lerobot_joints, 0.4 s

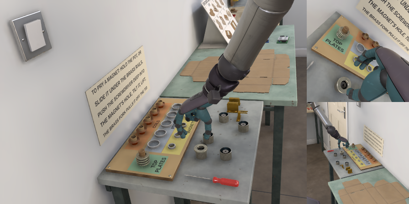R joints -49 65 -45 114 -37 -32 74, 532 88 66, 1 -1 -100, 100 5 1, 52, tips 15 13 125, 24 80 126, 6 80 125, -10 40 66, -21 39 59. Torso joints 787. Base. Camera 242 772 554, 46 -77 -44, -88 -44 -15
{"j1.pos": -48.9, "j2.pos": 64.9, "j3.pos": -44.8, "j4.pos": 113.9, "j5.pos": -37.1, "j6.pos": -32.2, "j7.pos": 74.0, "grip.pos": 54, "thumb_x.pos": 14.8, "thumb_y.pos": 13.3, "thumb_z.pos": 124.6, "index_x.pos": 23.6, "index_y.pos": 80.1, "index_z.pos": 125.5, "middle_x.pos": 5.9, "middle_y.pos": 80.3, "middle_z.pos": 125.4, "ring_x.pos": -10.0, "ring_y.pos": 40.1, "ring_z.pos": 65.9, "little_x.pos": -21.3, "little_y.pos": 39.1, "little_z.pos": 59.4, "t1.pos": 786.9, "forward.pos": 0.0, "left.pos": 0.0, "turn_left.pos": 0.0}

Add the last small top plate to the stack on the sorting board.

{"j1.pos": -49.8, "j2.pos": 64.8, "j3.pos": -45.3, "j4.pos": 116.3, "j5.pos": -36.6, "j6.pos": -35.0, "j7.pos": 71.7, "grip.pos": 54, "thumb_x.pos": 14.6, "thumb_y.pos": 12.6, "thumb_z.pos": 124.5, "index_x.pos": 23.6, "index_y.pos": 79.9, "index_z.pos": 125.6, "middle_x.pos": 5.9, "middle_y.pos": 80.4, "middle_z.pos": 125.3, "ring_x.pos": -10.1, "ring_y.pos": 40.0, "ring_z.pos": 65.6, "little_x.pos": -20.4, "little_y.pos": 39.2, "little_z.pos": 58.6, "t1.pos": 786.9, "forward.pos": 0.0, "left.pos": -0.1, "turn_left.pos": 0.0}
